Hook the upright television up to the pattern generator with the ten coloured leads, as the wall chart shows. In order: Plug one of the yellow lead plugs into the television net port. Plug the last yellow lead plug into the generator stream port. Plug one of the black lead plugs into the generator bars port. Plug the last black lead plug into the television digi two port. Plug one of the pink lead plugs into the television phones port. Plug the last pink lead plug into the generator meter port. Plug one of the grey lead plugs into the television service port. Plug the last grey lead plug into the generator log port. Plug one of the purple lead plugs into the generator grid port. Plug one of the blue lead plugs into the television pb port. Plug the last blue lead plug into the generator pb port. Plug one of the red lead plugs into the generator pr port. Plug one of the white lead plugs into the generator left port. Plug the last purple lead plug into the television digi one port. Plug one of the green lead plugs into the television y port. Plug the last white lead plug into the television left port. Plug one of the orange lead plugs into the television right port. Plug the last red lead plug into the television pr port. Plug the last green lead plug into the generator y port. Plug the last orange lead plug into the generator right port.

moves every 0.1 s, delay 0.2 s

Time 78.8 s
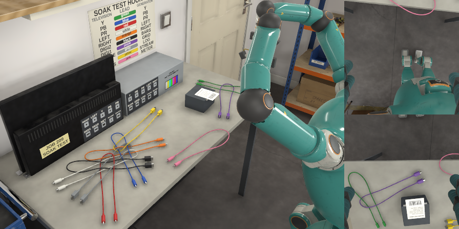C535 R590663583501600500441501419126t500425646i512574647m488574647e659623606 L572650503501600501559499581126t500575645i512426647m488426647e553622437

hold
R500496500 L501496500e494503505
R501487499e498498504 L501488499501500501500e487505512
R502478499501500501500e497494505 L501480498e487499514
R502473500e497488502 L501475499e495488509
R501471499e498484498 L502472499500500500500e504477502
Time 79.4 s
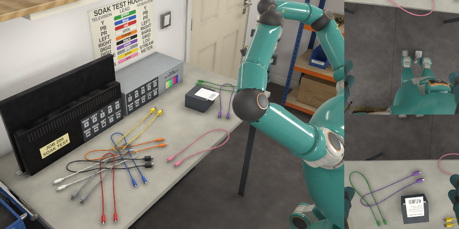C535 R591658583500600501441501419126t500425646i512574647m488574647e658622607 L572645502499600502559499581126t500575645i512426647m488426647e549622441

R500476499500500500500e497485497 L501476500e507476498
R499485501e498489498 L499484501e504482498
R497496503499500499500e497495500 L496494503499500499500e500490500
R497503503e496502502 L496501503
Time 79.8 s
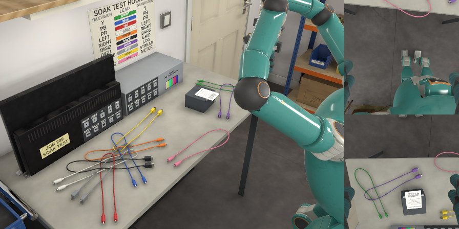C535 R591647582499600501441501419126t500425646i512574647m488574647e657615606 L573634502499600502559499581126t500575645i512426647m488426647e551613441

R498505501 L498503502499500499500
R500502500500500499500 L500501500
R501497499
hold
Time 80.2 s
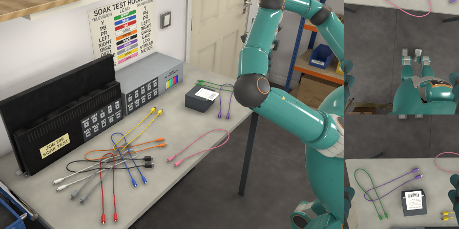C535 R590649583501600500441501419126t500425646i512574647m488574647e656616606 L572635503501600500559499581126t500575645i512426647m488426647e550613442

B501501500
B504504500
B509509499
B514513498
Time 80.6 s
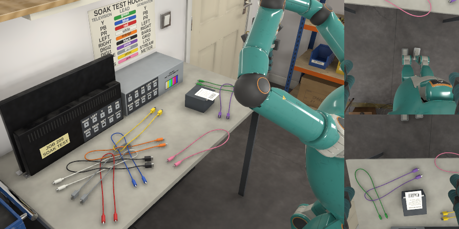C535 R590648583501600500441501419126t500425646i512574647m488574647e655616606 L572634503500600501559499581126t500575645i512426647m488426647e549612441

B519518498
B523522498
B527526498
B530529498
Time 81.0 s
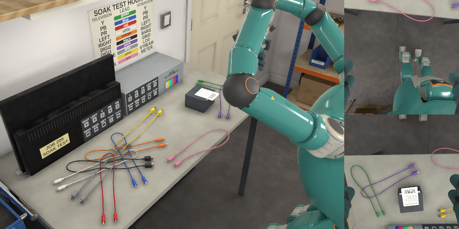C535 R580648582501600500441501419126t500425646i512574647m488574647e646616605 L561634502500600501559499581126t500575645i512426647m488426647e539612441

B533531497
B536533496
B538536496
L499500500 B539538497
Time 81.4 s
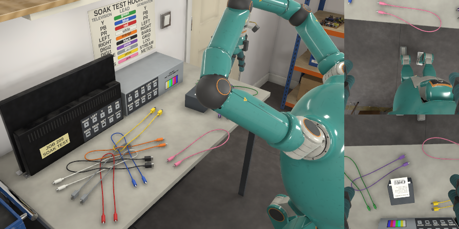C535 R561648580501600500440501420126t500425646i512574647m488574647e628616603 L542634500500600501560499580126t500575645i512426647m488426647e519612440

B539538497
B540538496
B540537496
B538536497
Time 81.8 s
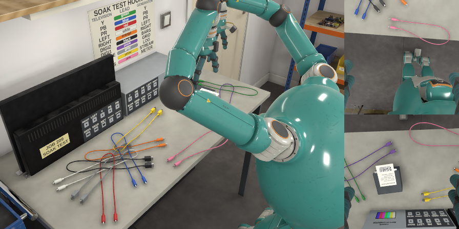C535 R539648578501600500439501420126t500425646i512574647m488574647e605616600 L518634498501600501561499579126t500575645i512426647m488426647e495612438

B537535497
B534533497
B532530497
B528526497
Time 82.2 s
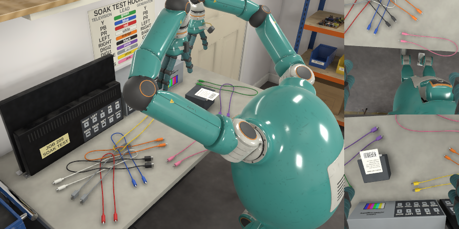C535 R518648577501600500439501421126t500425646i512574647m488574647e585616598 L496634497501600501562499579126t500575645i512426647m488426647e473612437

B525523498
B521520498
B516516498
B511511499
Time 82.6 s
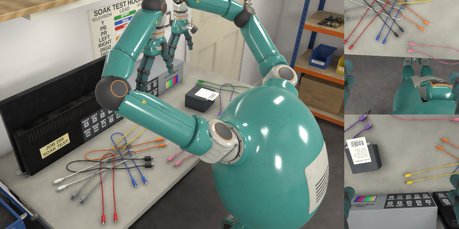C535 R505648577501600500438501421126t500425646i512574647m488574647e573616597 L483634497501600501562499578126t500575645i512426647m488426647e461612437

B507507500
hold
hold
hold
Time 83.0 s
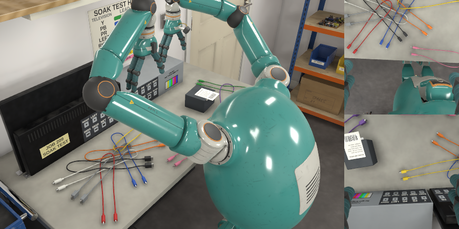C535 R499648576501600500438501422126t500425646i512574647m488574647e566616596 L477635497501600501562499578126t500575645i512426647m488426647e453612436

hold
hold
hold
hold
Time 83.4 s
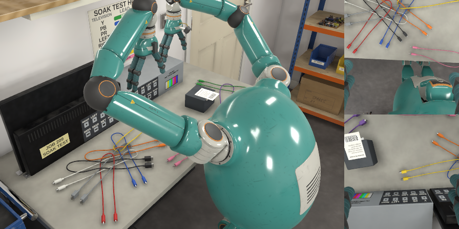C535 R499648576501600500438501422126t500425646i512574647m488574647e566616596 L477634497501600501562499578126t500575645i512426647m488426647e453612436

R500501498498499501500
R499502494496496501500
R498503490494494502500e502502502
R496504486492492503500e504501502
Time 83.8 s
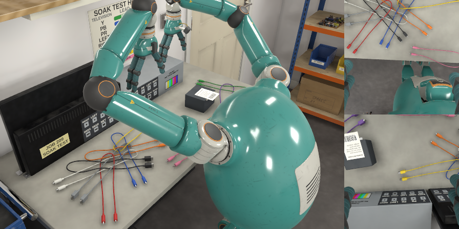C535 R499649575500600497440498420126t500425646i512574647m488574647e566617597 L477634496501600501562499578126t500575645i512426647m488426647e453612436

R496504483489491504500e505502503
R496504480487490506500e507504505
R496503477484488507500e507506506
R495500473482487509500e507506506
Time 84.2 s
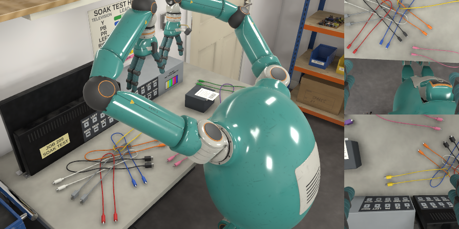C535 R497650567495598482451482415126t500425646i512574647m488574647e568618598 L477635496501600501562499578126t500575645i512426647m488426647e453612436

R495498470480487510500e508506506
R495493468479488512500e510505506
R494488467477489515500e512506507
R494484468475490517500e511509508
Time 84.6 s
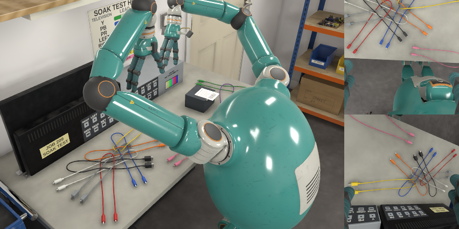C535 R495649554488588453472452417126t500425646i512574647m488574647e571620600 L477634496501600501562499578126t500575645i512426647m488426647e453612436

R493477470474493518500e513509508
R491474475473496519500e513510508
R489467480473500521500e515508507
R486467489473505521500e517511508
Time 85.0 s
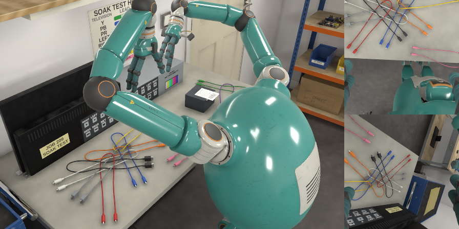C535 R492639540475559423498420440126t500425646i512574647m488574647e577623604 L477634497501600501562499578126t500575645i512426647m488426647e453612436

R483465498474509520500e517510507
R480465508476514519500e515510506
R478469517479518517500e515509505
R476478526482522514500e515510505
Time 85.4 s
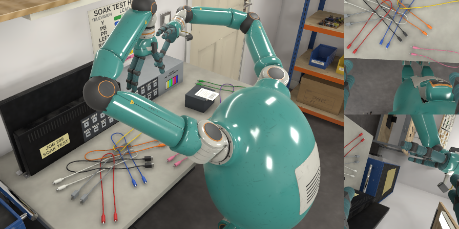C535 R484623538453517413518406472126t500425646i512574647m488574647e583627606 L477634497501600501562499578126t500575645i512426647m488426647e453612436

R475484533486526511500e514508503
R476491537490528507500e512507503
R478493535494528504500e509504503
R481494531498526501500e506500501
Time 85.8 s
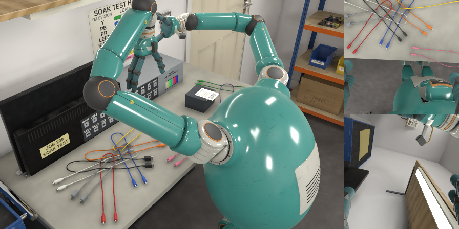C535 R472616552424491435526405484126t500425646i512574647m488574647e589630608 L477634497501600501562499578126t500575645i512426647m488426647e453612436

R485500529500526497500e504497499
R490507527503525493500e504497499
R495516525505522489500e504497499
R501522522507519485500e504495498
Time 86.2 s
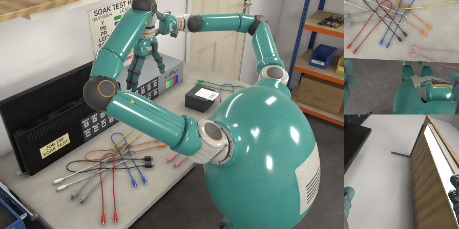C535 R465616565406494468515404476126t500425646i512574647m488574647e591630608 L477635497501600500562499578126t500575645i512426647m488426647e453613436

R507531519508517482500e505497499
R512537515509514479500e503498499
R518538511510511477500e503496498
R523539507511508476500e503497499
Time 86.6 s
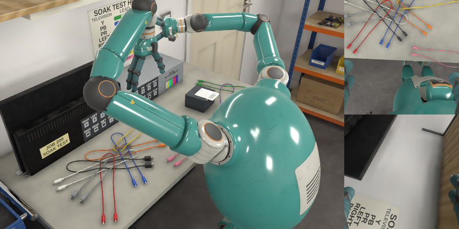C535 R468629574403521492483408464126t500425646i512574647m488574647e593628608 L477635497501600501562499578126t500575645i512426647m488426647e453612436

R529540503512505474500e501498499
R533539501511502474500e502498499
R536538499510499473500e503497499
R538533497510497474500e502497499
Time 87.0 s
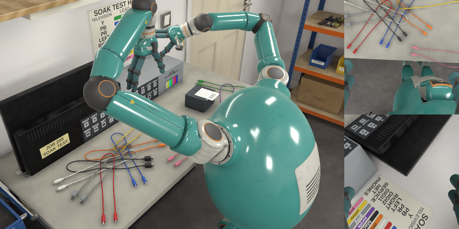C535 R480647576417555506450428452126t500425646i512574647m488574647e595628607 L477635496501600501562499578126t500575645i512426647m488426647e453612436

R540530496509495475500
R541526495508494476500
R540521495508493477500
R538517496507492478500
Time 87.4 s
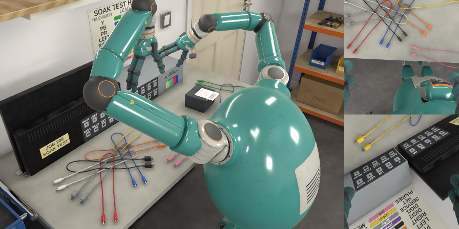C535 R498660575441580511433458439126t500425646i512574647m488574647e597626607 L477634497501600501562499578126t500575645i512426647m488426647e453612436

R535514497506493481500e500500500
R533511497505493483500e500502501
R529508497504493485500
R524505497503494487500
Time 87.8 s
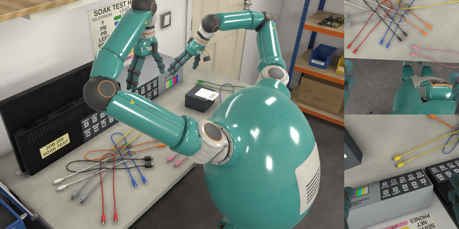C535 R513666574462591514431482430126t500425646i512574647m488574647e597626606 L477635496501600501562499578126t500575645i512426647m488426647e453612436

R520505498502495489500
R515503499502496492500
R510502500501497494500
R506501500
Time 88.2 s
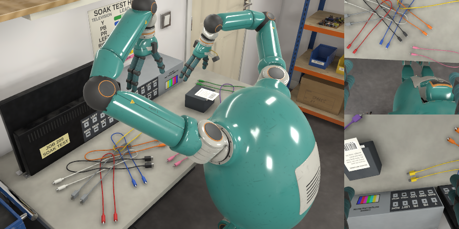C535 R524669573478596515437498423126t500425646i512574647m488574647e598626606 L477635496501600501562499578126t500575645i512426647m488426647e453612436

hold
hold
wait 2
L502501500500500499500
L505502501501501496500
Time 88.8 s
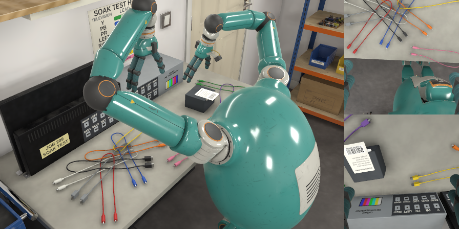C535 R526669573480597515438500422126t500425646i512574647m488574647e598626606 L477634496501600501562499578126t500575645i512426647m488426647e453612436

L508503501501502494500
L510504501501502492500
L514505502501502489500
L518505502502503487500e497506494
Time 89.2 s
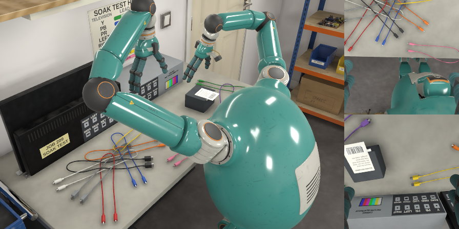C535 R526669573480597515438500422126t500425646i512574647m488574647e598626606 L481636497509600502564493577126t500575645i512426647m488426647e452613435

L521504502503503485500e498505492
L524502501503502482500e497507492
L526499501503502479500e497507492
L529496502503501476500e496509491
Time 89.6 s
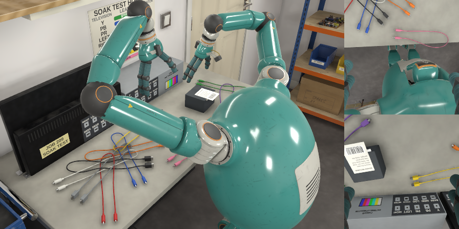C535 R526669573480597515438500422126t500425646i512574647m488574647e598626607 L490637498530595505563476574126t500575645i512426647m488426647e451616433

L530492503503500475500e496509492
L529488503503498473500e495512490
L528482504504497470500e496512488
L526476506503495468500e497511487
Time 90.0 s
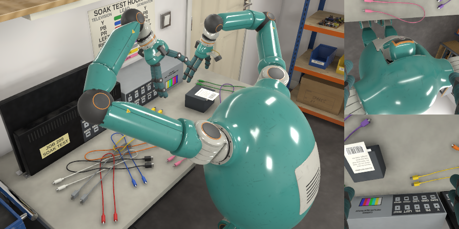C535 R526669573480597515438499422126t500425646i512574647m488574647e598626606 L503633499562578510549451572126t500575645i512426647m488426647e449620429

L521470508502492467500e497512488
L515465511502490466500e498512485
L506462514500488465500e499511485
L497460518498485464500e499512484
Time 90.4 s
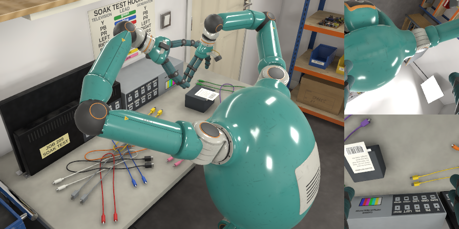C535 R526669573480597515438500422126t500425646i512574647m488574647e598626606 L513620503589540521513433573126t500575645i512426647m488426647e448625423

L486461522497482463500e500512483
L475465525495480463500e501512482
L463471528491478463500e501513483
L454479530488477464500e502511484
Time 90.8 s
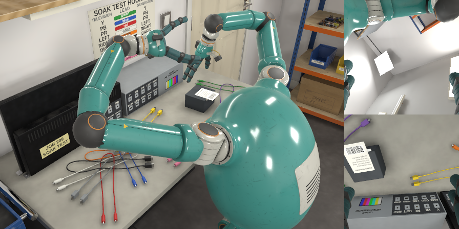C535 R526669573480597515438500422126t500425646i512574647m488574647e598626606 L508603513589492545459443572126t500575645i512426647m488426647e448630417

L446490532485476465500e504507483
L441503533482475465500e504506486
L443516531479476468500
L450524528477478472500
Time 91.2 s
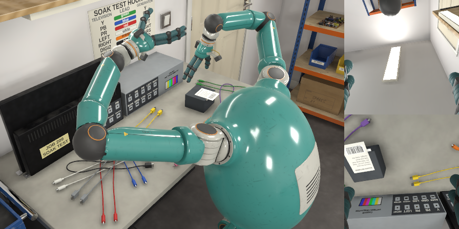C535 R526669573480597515438500422126t500425646i512574647m488574647e598626606 L484598527555466576417491556126t500575645i512426647m488426647e450633410

L461531525476481476500
L471535522475483480500
L479537518475485484500e500495504
L486538514476487487500e498496507
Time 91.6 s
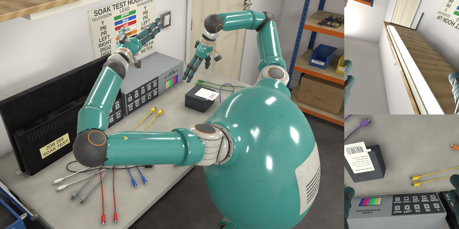C535 R525669573480597515438500422126t500425646i512574647m488574647e598626606 L466612538519483597411538524126t500575645i512426647m488426647e450634408

L492541510475488489500e497497510
L495540504475489490500e497497510
L498543499474490491500
L501539494475491493500
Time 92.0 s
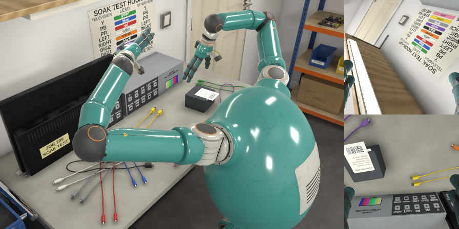C535 R526670573481597515438500422126t500425646i512574647m488574647e598626607 L461630542501517599418556491126t500575645i512426647m488426647e449633412

L502541489474492494500
L504538484475493495500
L505535480475493496500
L506532477476493497500
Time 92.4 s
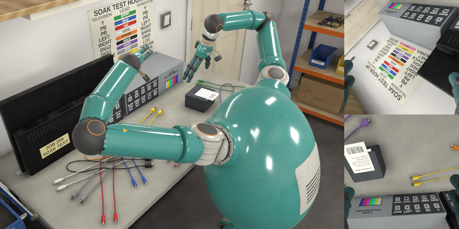C535 R526669573480597515438500422126t500425646i512574647m488574647e598626606 L461647537493552585426555460126t500575645i512426647m488426647e448631416

L507528475477494499500e498496509
L506525473478495499500e498498510
L506521473479496500500e498497509
L505518473480497500500e499496508
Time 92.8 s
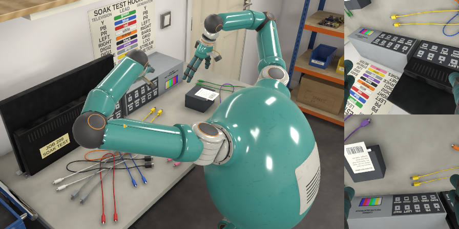C535 R526669573480597515438500422126t500425646i512574647m488574647e598626606 L464660525488577562432540438126t500575645i512426647m488426647e448629420

L505514473482497501500e500495506
L504512474483497501500e500496507
L503508476485498502500e500496505
L502506478487498501500e500498506
